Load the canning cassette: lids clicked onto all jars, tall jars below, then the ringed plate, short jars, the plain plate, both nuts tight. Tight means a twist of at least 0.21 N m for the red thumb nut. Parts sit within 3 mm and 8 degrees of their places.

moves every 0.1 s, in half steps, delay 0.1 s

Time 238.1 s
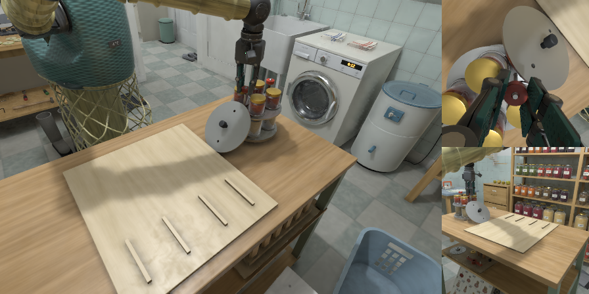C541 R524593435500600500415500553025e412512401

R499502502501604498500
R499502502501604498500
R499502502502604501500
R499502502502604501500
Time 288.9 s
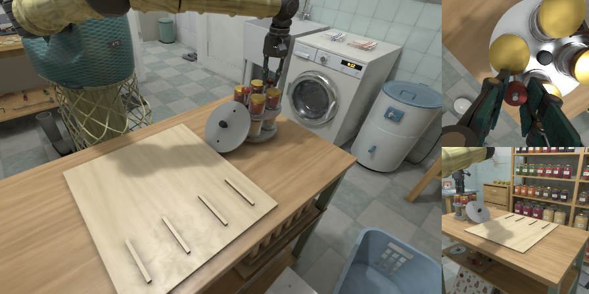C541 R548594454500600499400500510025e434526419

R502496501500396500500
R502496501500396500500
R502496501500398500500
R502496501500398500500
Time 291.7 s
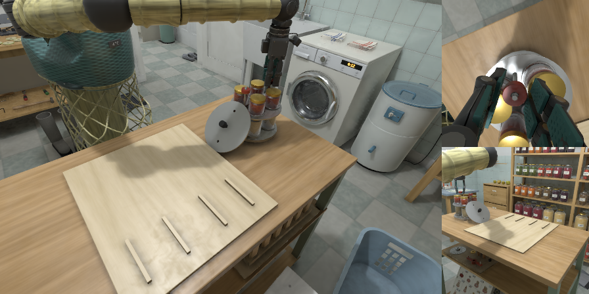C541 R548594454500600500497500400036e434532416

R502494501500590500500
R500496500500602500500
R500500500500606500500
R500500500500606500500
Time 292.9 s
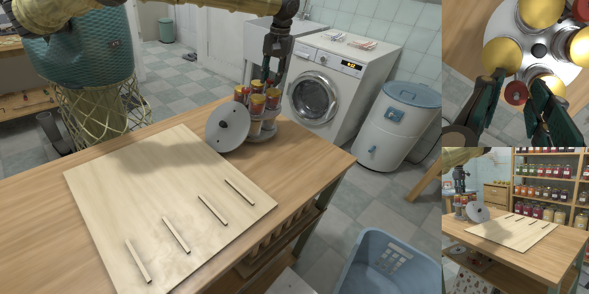C541 R549594454499600500427500568036e434518423

R500500500500604500500e497472516
R499500502500606500500
R499498502500604500500
R499500502500598500500e499488507
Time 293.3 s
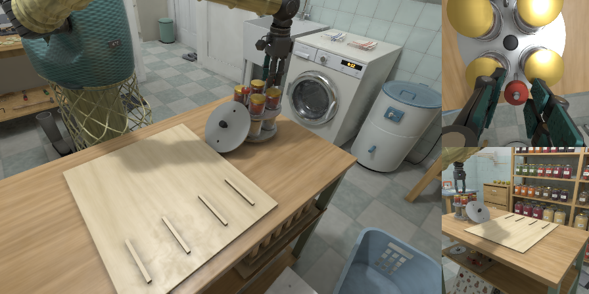C541 R549593454500600500497500600036e434512426

R500498500500594500500
R500500500500598500500
R500498500500602500500
R500498500500604500500
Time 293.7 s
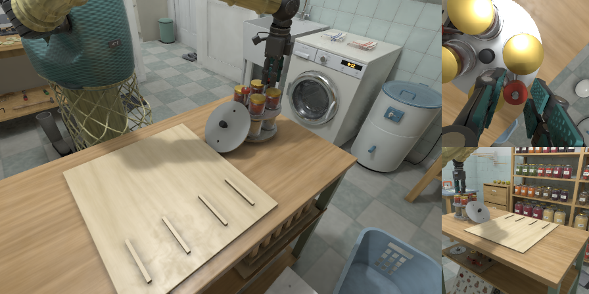C541 R549594454500600500565500576036e434509429

R500498500500606500500
R500500500500606500500
R500500500499606502500
R499500502499606502500e503470537
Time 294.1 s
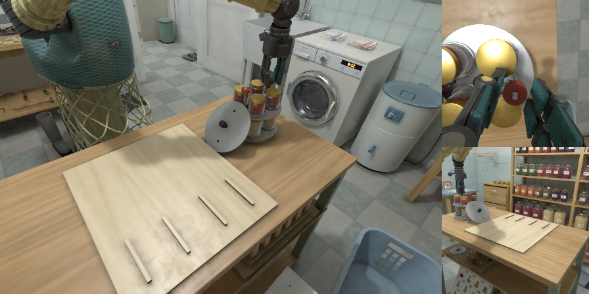C541 R549593454500600500600500506036e434503434

R499500502500600500500
R500498500498584499500
R498500499500560500500
R500498500500532500500
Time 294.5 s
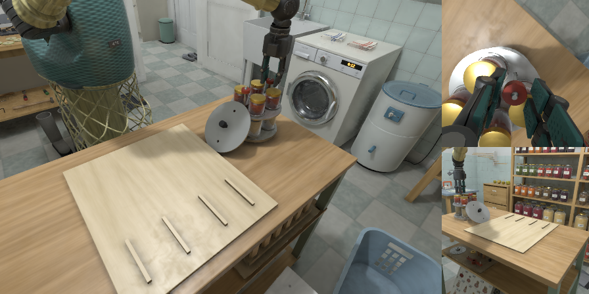C541 R548594454500600500581500442036e435499440

hold
R500500500
R500500500500500500484
hold
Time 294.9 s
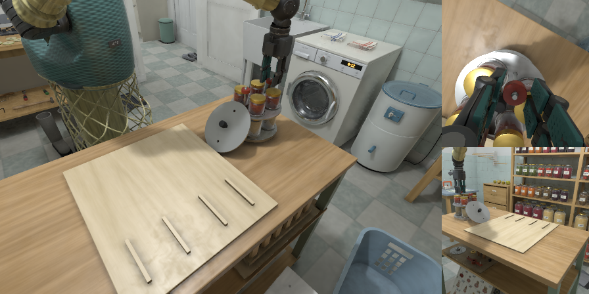C541 R549593454500600500576500434036e435498441

hold
hold
R501500498500488500500
R501500498500450500500
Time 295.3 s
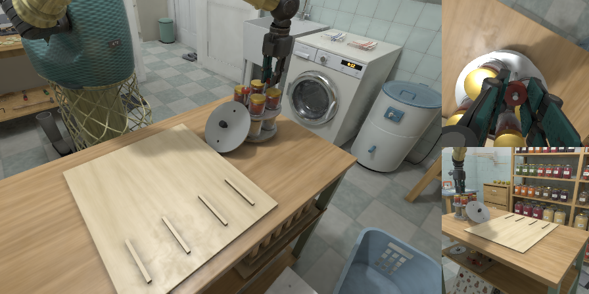C541 R548593454500600500576500435025e435499440

R500500500500414500500
R500500500500396500500
R500500500500392500500e498524472
R500498500501394498500
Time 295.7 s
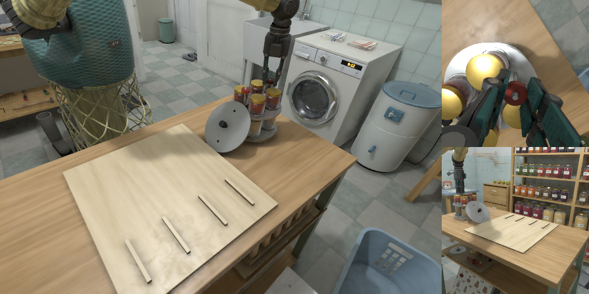C541 R548593454500600500600500493025e434503434

R500498500500394500500
R501498498500394500500
R501498498501394498500
R500498500500394500500
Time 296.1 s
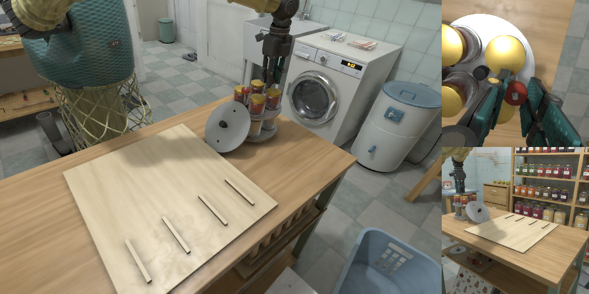C541 R548593454500600500574500567025e434509428

R502498501500394500500e500522484
R502498501502394501500
R502498501500394500500
R501498498500394500500
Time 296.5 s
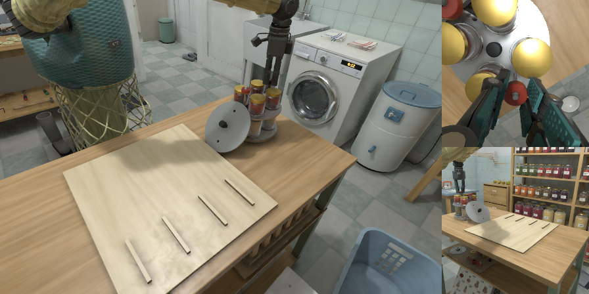C541 R548593454500600499504501600025e434515425

R501498498500394500500
R502498501500396500500
R502498501500396500500
R502498501500394500500
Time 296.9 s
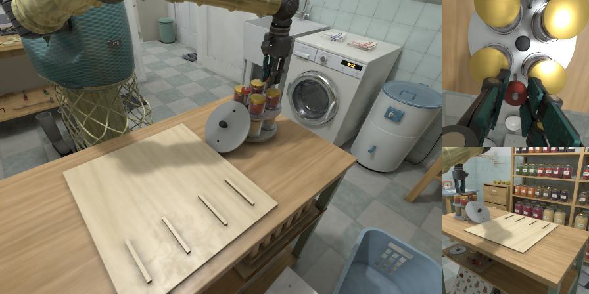C541 R548593454500600499432500573025e434520421

R502498501502394501500e501518493
R502498501502394501500
R502496501500394500500
R502496501500394500500
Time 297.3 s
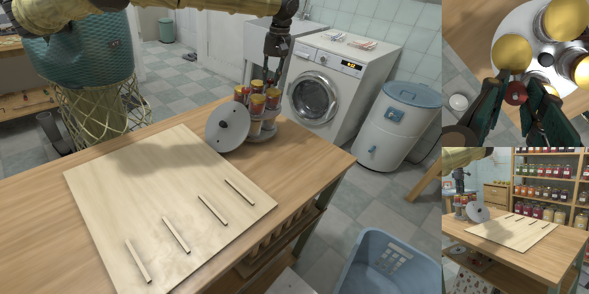C541 R548593454500600500400500501025e434524419

R502496501500394500500
R502496501500396500500
R502496501500400500500
R502496501500400500500
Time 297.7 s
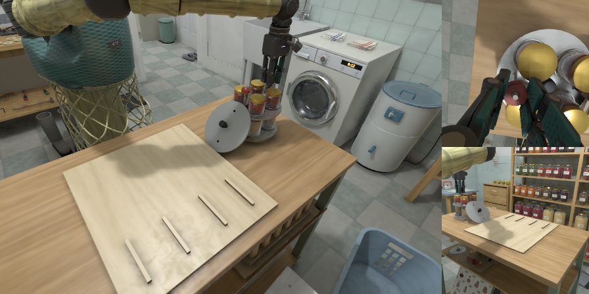C541 R548593454500600500428500430025e434528418

R502496501500402500500
R502496501500416500500
R502496501500434500500
R502496501500462500500
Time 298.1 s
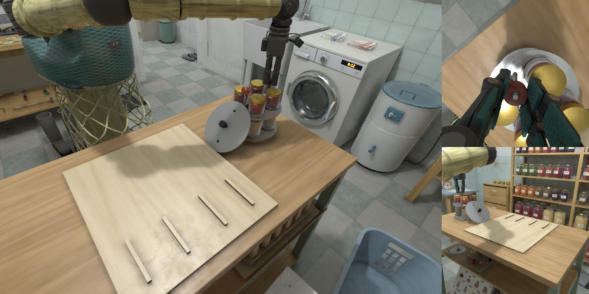C541 R548593454500600500487500401025e434531417

R502496501500486500500
hold
hold
R500500500500500500500
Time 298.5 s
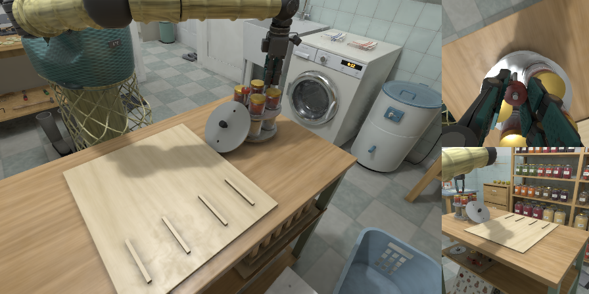C541 R548593454500600500500500400025e434532417

hold
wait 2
R500500500500502500511
hold
R500500500500500500500
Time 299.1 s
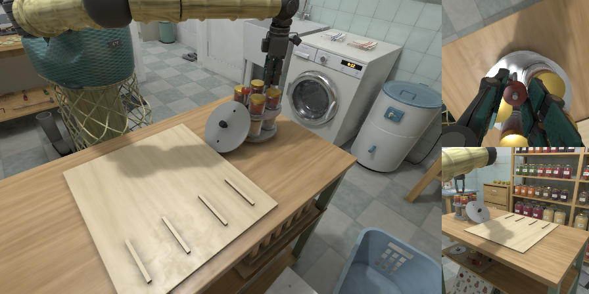C541 R548593454500600500499500400036e434532417

hold
R500498503500514500500e499488504
R500498503500554500500e498466512
R502496501500590500500
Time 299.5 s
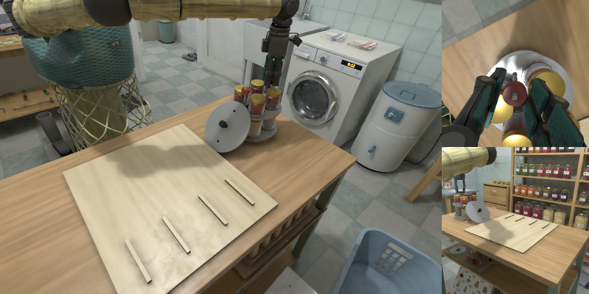C541 R548594454500600500481500402036e434528418

R500496500500604500500
R500500500500606500500e498476509
R500498500500606500500
R499498502500604500500
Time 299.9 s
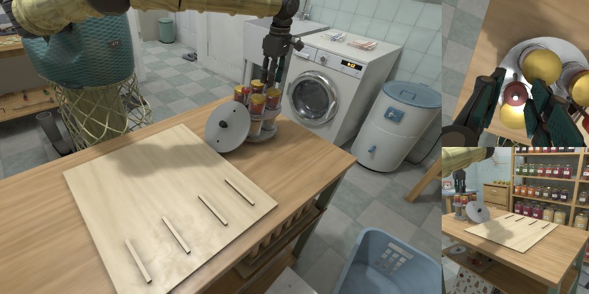C541 R549593454500600500417500444036e434523420

R499500502500604500500
R500500500500606500500
R500500500500606500500
R499498502500606500500e498474514
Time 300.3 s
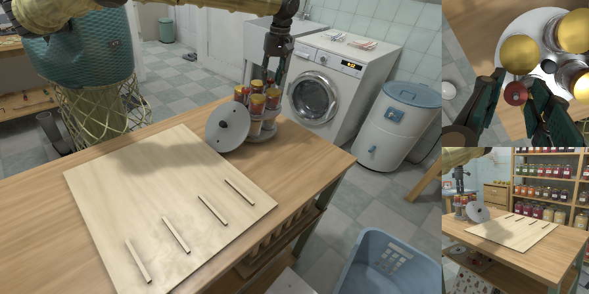C541 R549593454500600500402500520036e434519422

R500498500500606500500
R500498500500606500500
R500500500500604500500
R500500500500602500500
